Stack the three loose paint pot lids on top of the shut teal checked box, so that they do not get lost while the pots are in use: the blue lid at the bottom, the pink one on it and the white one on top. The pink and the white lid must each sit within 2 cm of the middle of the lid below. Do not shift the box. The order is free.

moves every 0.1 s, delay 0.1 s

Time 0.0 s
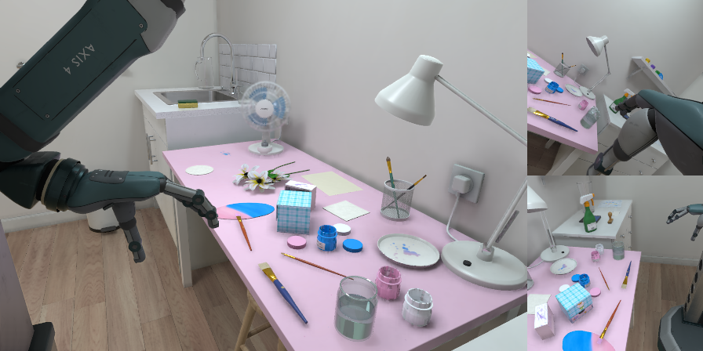C521 R469565352546588511587453511096t515488623i521606624m504606625e481469351

hold
R500502500
R500506500e500506500
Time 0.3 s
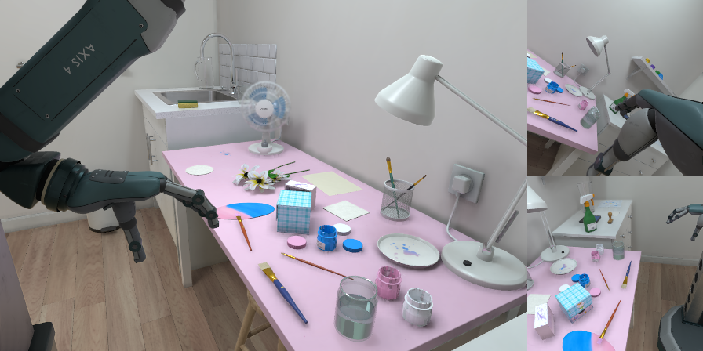C521 R469565352546588511587453511096t515488623i521606624m504606625e481469351

R500511500e500512500
R500517500e500517500
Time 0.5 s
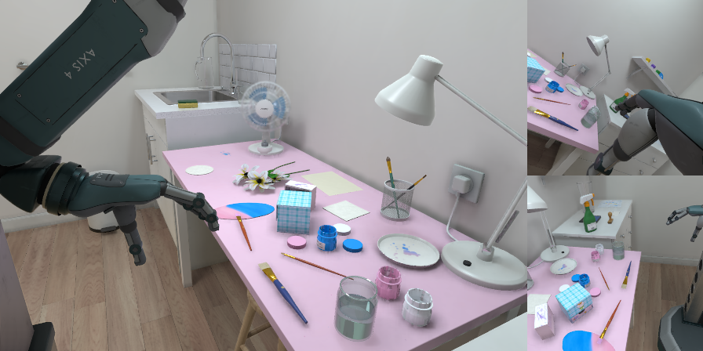C521 R469567352546588511588453511096t515488623i521606624m504606625e481470350

R500522500e499521500
R500524500e499523500
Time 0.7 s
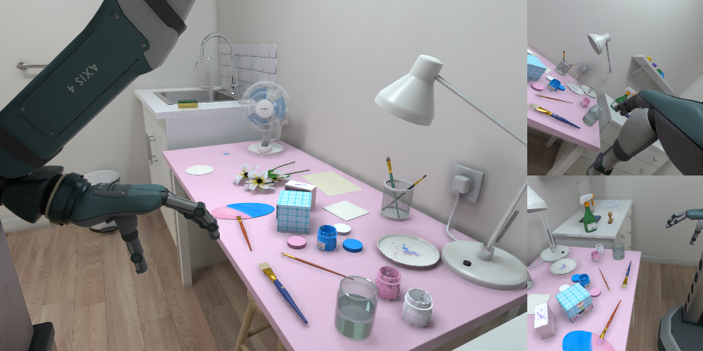C521 R469573352546588511588453511096t515488623i521606624m504606625e481476350

R500523500e500523500
R500523500e500523500
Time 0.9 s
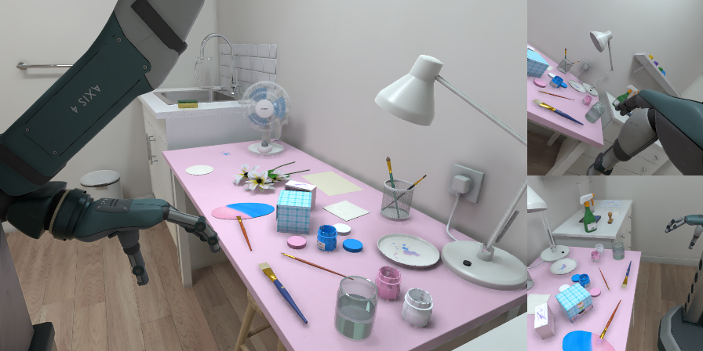C521 R469577352546588511588453511096t515488623i521606624m504606625e481479350

R500522500e500522500
R500520500e500520500
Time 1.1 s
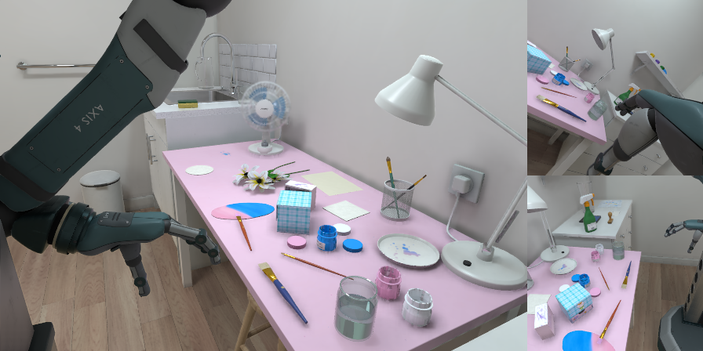C521 R469581352546588511587453511096t515488623i521606624m504606625e481484350

R500518500e500519500
R500519500e500520500
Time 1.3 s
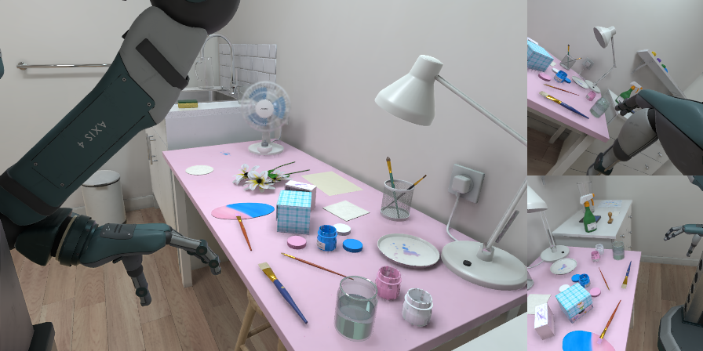C521 R469587352546588511587453511096t515488623i521606624m504606625e481490350

R500521500e500521500
R500521500e500521500
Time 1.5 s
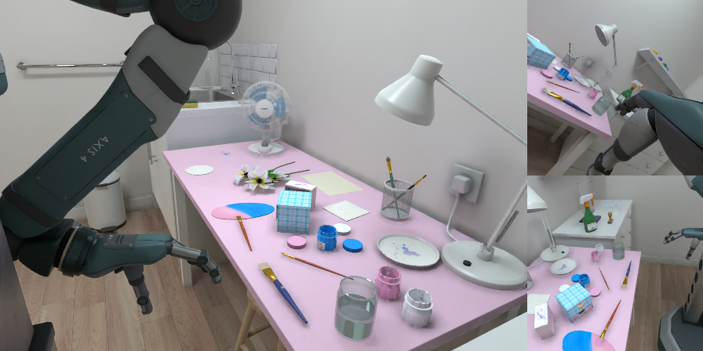C521 R469591352546588511587453511096t515488623i521606624m504606625e481495350

R500520500e500521500
R500522500e500522500
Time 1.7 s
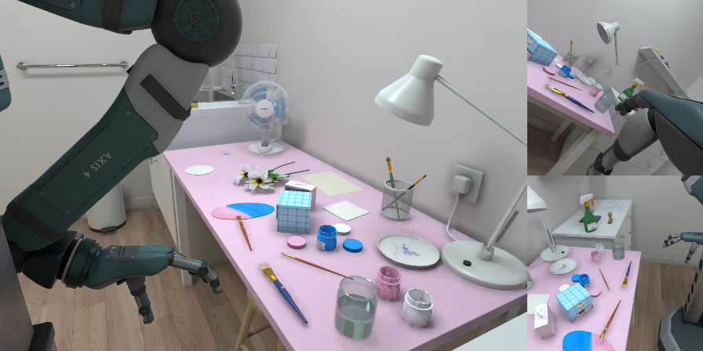C521 R469594352546588511588453511096t515488623i521606624m504606625e481497350

R500522500e500522500
R500522500e500522500
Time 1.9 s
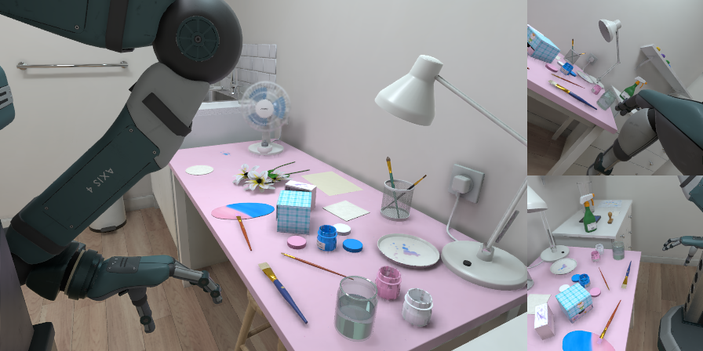C521 R469600352546588511587453511096t515488623i521606624m504606625e481504350

R500521500e500522500
R500522500e500522500
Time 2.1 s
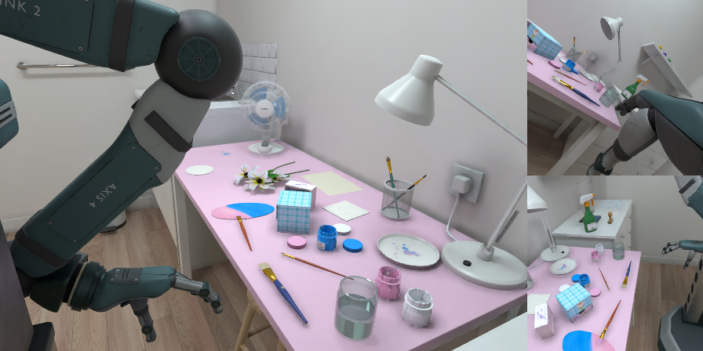C521 R469605352546588511587453511096t515488623i521606624m504606625e481508350

R500521500e500521500
R500518500e500519500
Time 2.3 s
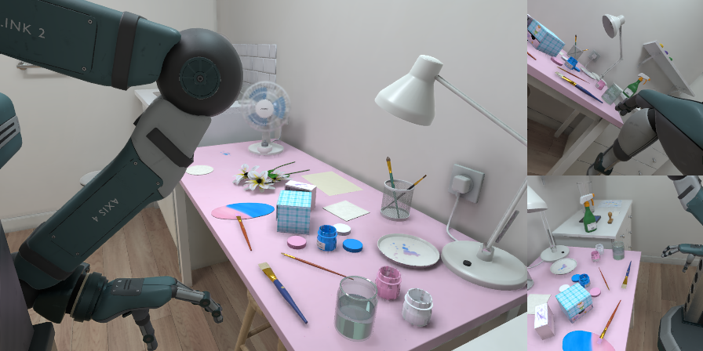C521 R469608352546588511587453511096t515488623i521606624m504606625e481511350

R500513500e501514500
R500507500
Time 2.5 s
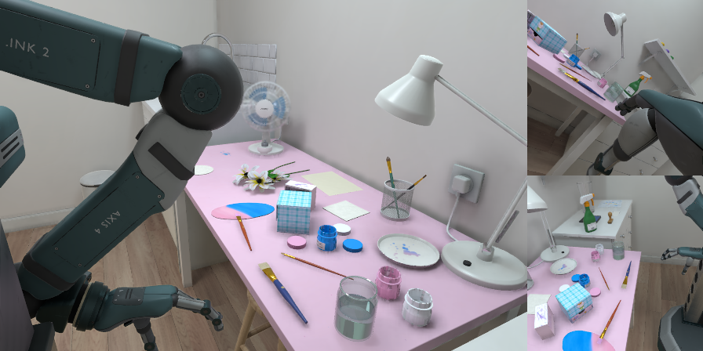C521 R469612352546588511587453511096t515488623i521606624m504606625e481516350

hold
hold
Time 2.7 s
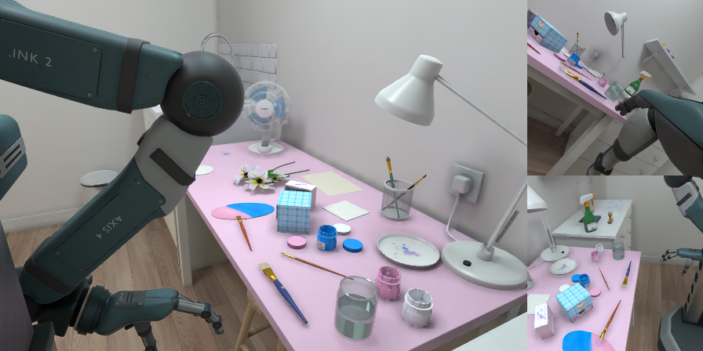C521 R469613352546588511587453511096t515488623i521606624m504606625e481517350

hold
hold
R507497506500498502500
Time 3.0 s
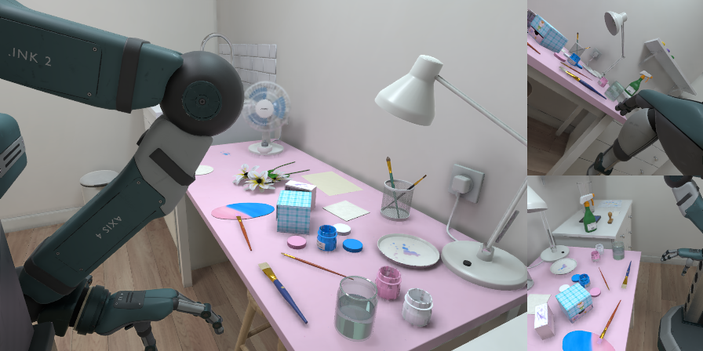C521 R469613352546588511587453511096t515488623i521606624m504606625e481517350

R516492514499496503500
R526487523498493505500
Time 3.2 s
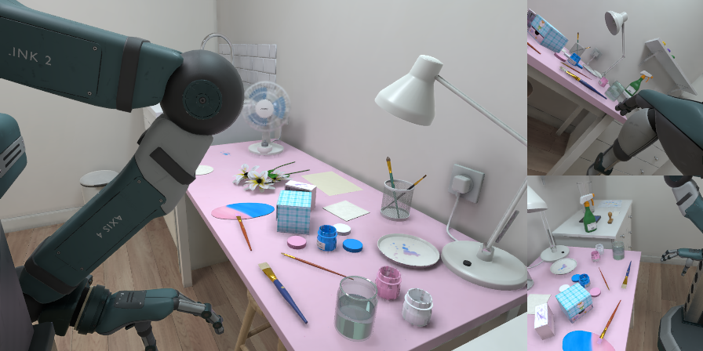C521 R470612353545588512588454512096t515488623i521606624m504606625e482515351

R534484529497492507500
R538482533497492508500
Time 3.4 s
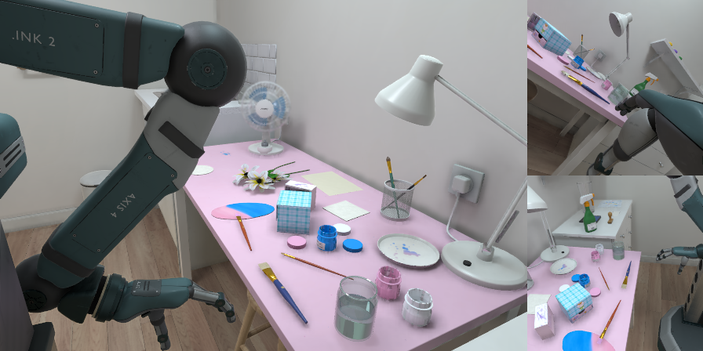C521 R476609359540591513589458518096t515488623i521606624m504606625e482499358

R539481535497492509500
R539481536497493508500
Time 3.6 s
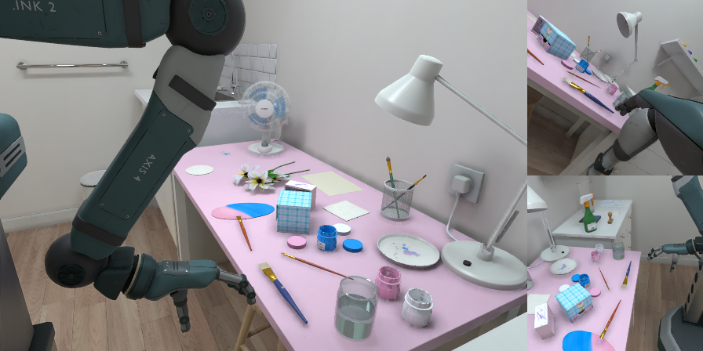C521 R482607364536593513590462523096t515488623i521606624m504606625e481492360

R539481535496493508500
R539481535496494508500
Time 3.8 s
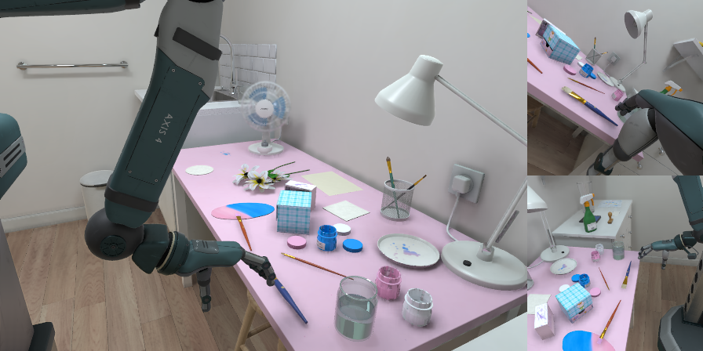C521 R493602374528595512591470529096t515488623i521606624m504606625e476473364

R539481535496495508500
R538482536496495508500
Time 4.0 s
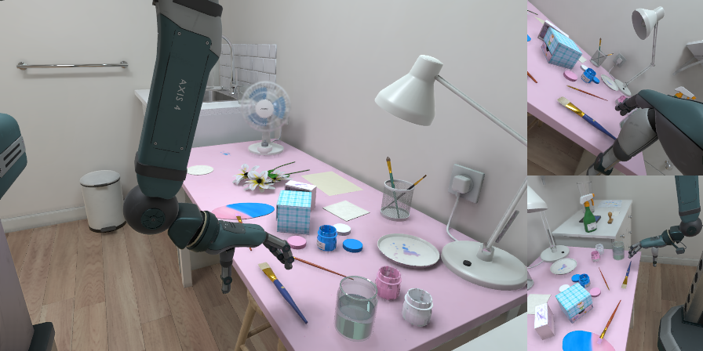C521 R501598381522597510591476534096t515488623i521606624m504606625e472464366

R539481536496495508500
R539481535496496508500
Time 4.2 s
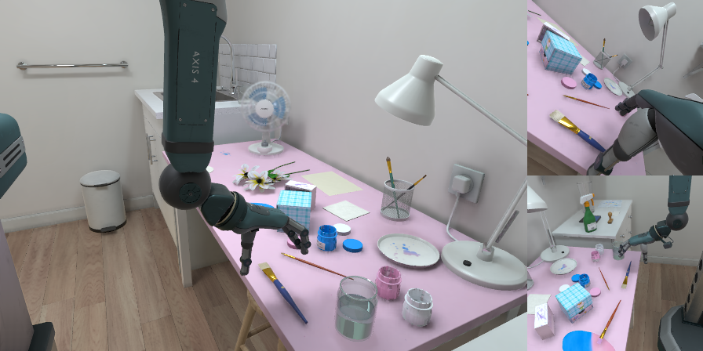C521 R509594388516598508591482538096t515488623i521606624m504606625e469458367

R538482534496496508500
R535484532496496507500
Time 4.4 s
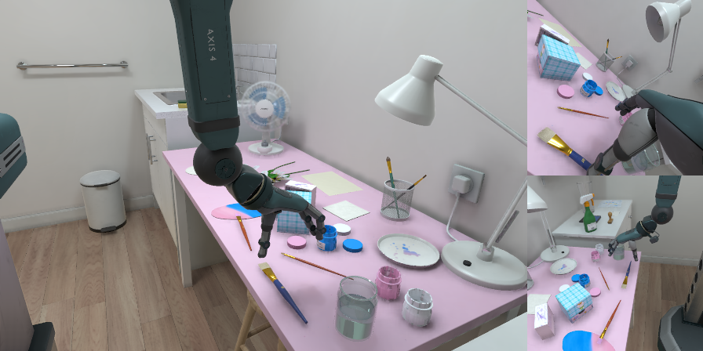C521 R517590395510599505590489541096t515488623i521606624m504606625e466456368

R531486529496497506500
R523489522497498505500
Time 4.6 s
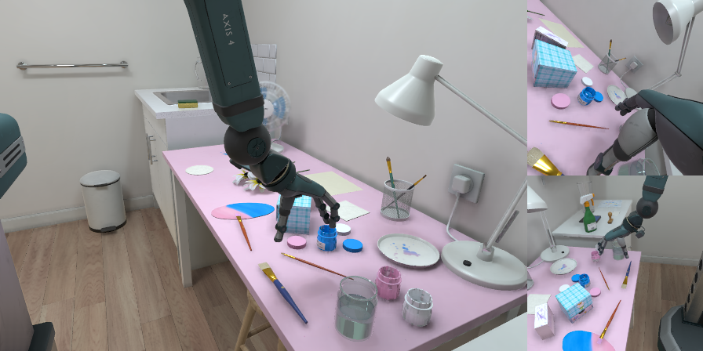C521 R522588400506600503590493543096t515488623i521606624m504606625e466455369

R516492515498499503500
R508496508
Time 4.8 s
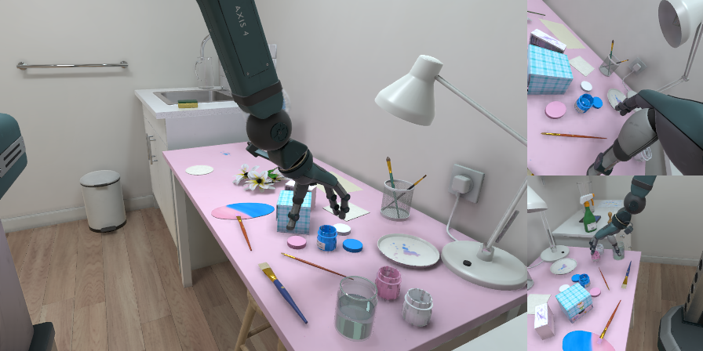C521 R528585405502600501589498545096t515488623i521606624m504606625e466455370

R502499503500500500500
R499500500
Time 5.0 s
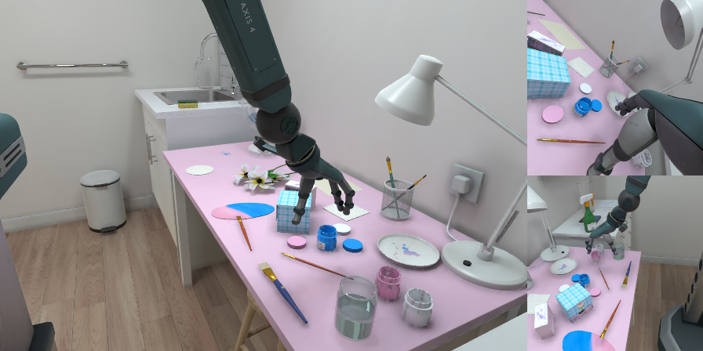C521 R530584407501600500589499546096t515488623i521606624m504606625e466456370

hold
R500501499
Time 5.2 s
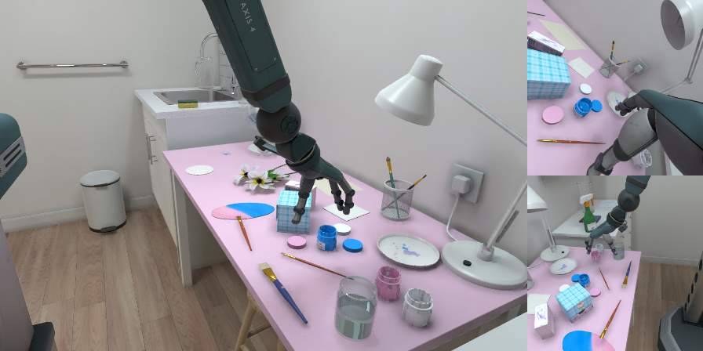C521 R530584407501600500589499546096t515488623i521606624m504606625e466456370

R500506500e500506500
R500513500e499514500
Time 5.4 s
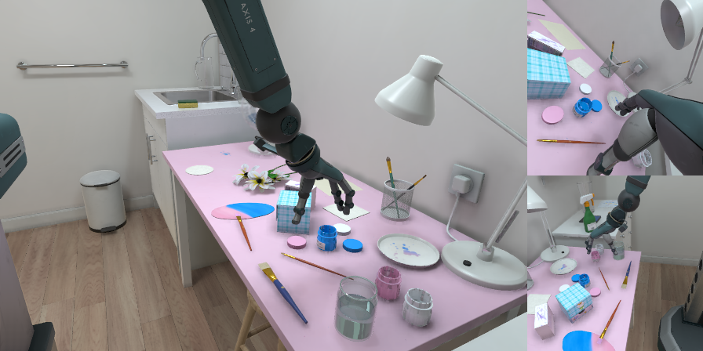C521 R530585407501600500589499545096t515488623i521606624m504606625e466457370

R500521500e499521500
R500523500e500523500
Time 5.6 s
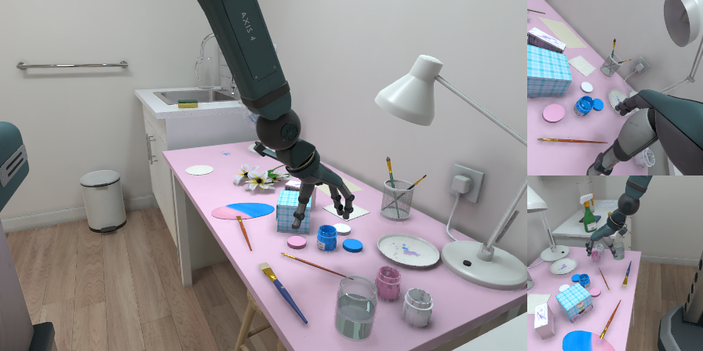C521 R530588407501600500589499545096t515488623i521606624m504606625e466459370

R500522500e500522500
R500518500e499518500
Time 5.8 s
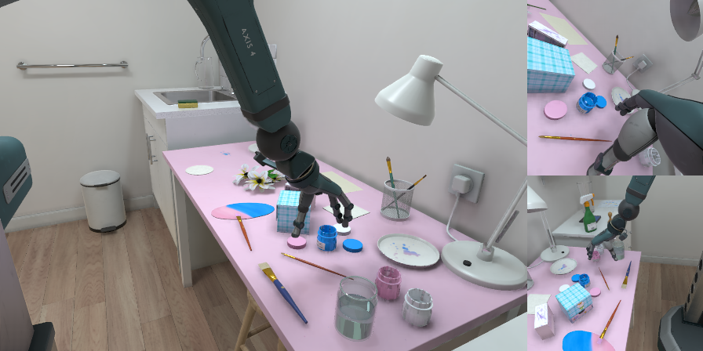C521 R530593407501600500589499545096t515488623i521606624m504606625e466464370

R500510500e499510499
hold
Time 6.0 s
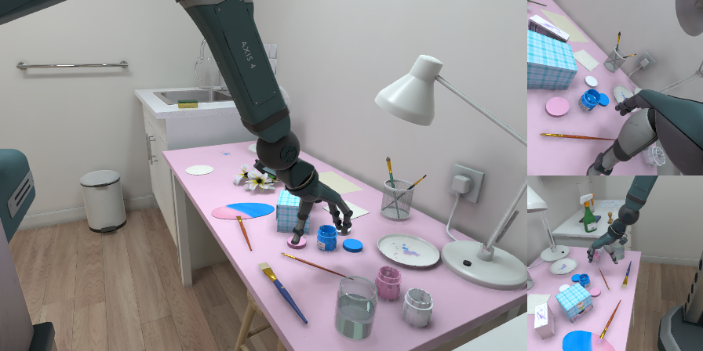C521 R530597407501600500589499545096t515488623i521606624m504606625e465469370

hold
hold
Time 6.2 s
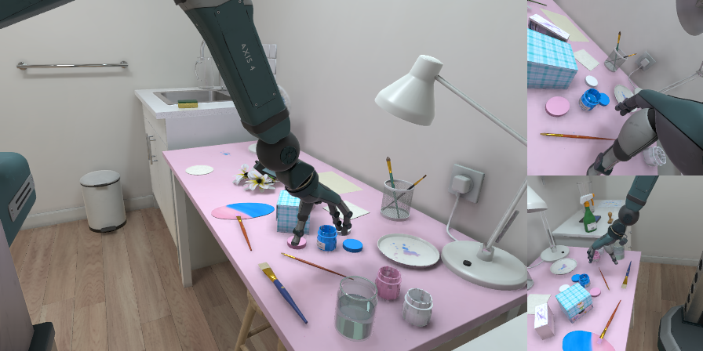C521 R530597407501600500589499545096t515488623i521606624m504606625e465468370

R500500500
Rt500503501i500497501m500496500
R504500504500499500500t500512501i500488501m500488500
R511501510499498500500m500488500
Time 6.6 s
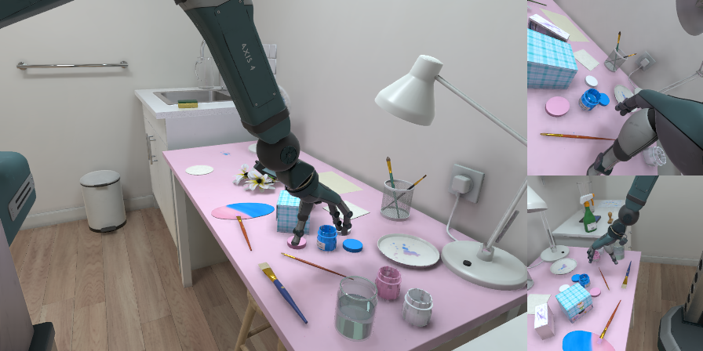C521 R530596407501600500589499546096t515490624i521604625m504604625e466469370

R522501519499497499500t500512500i500489500m500488500
R531501527498495499500t500511500i500489500m500488500
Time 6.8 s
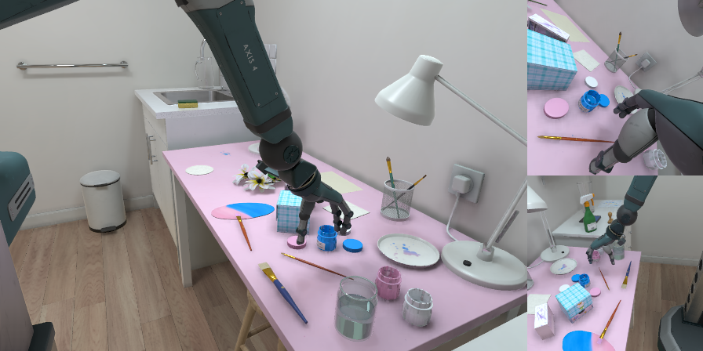C521 R533597410501600499588500547080t515499624i521594626m504595625e467472371

R537502533498494498500t500506500i500496500m500498500
R539504535498494498500t500503500m500498500
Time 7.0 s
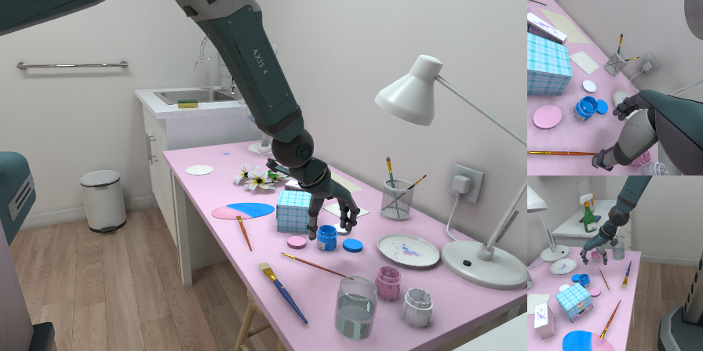C521 R538597414501600498587500549070t515504624i521589626m504589625e467474372

R535508532498495498500t500506500i500498500m500498500
R529512527499496498500t501517499i500489500m500492499
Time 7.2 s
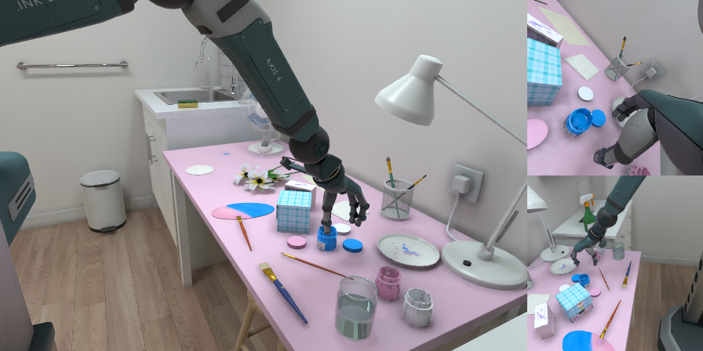C521 R547598421502600497585500553066t515507624i521588626m504589625e469481375

R519515518499497498500t500501500i500499500m500499500
R510515509t500496500i500501500m500499500
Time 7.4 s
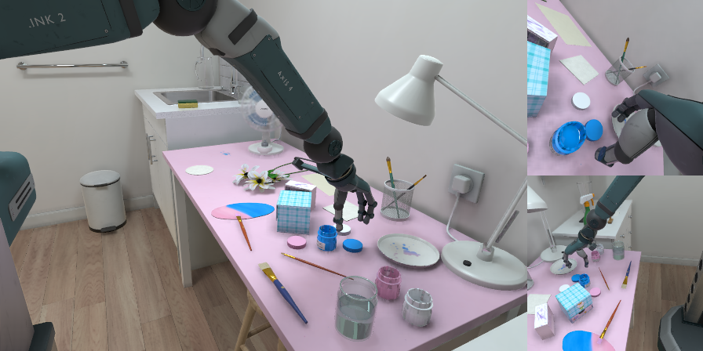C521 R554601428504600495583500556051t516516624i521581626m504584625e472493378

R504510503
Rt500497500
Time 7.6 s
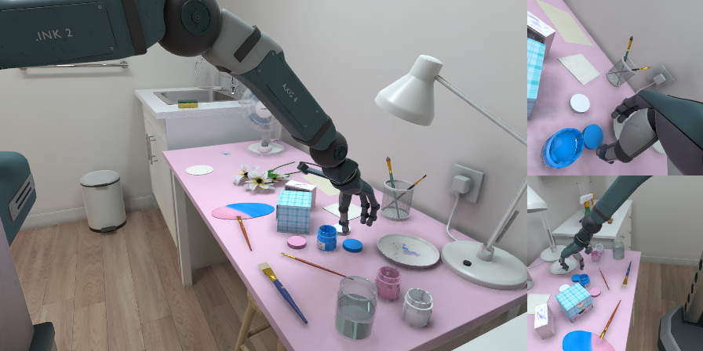C521 R556603429504600495582500557057t515512624i521584626m504585625e472496378

hold
R499500500500500500500
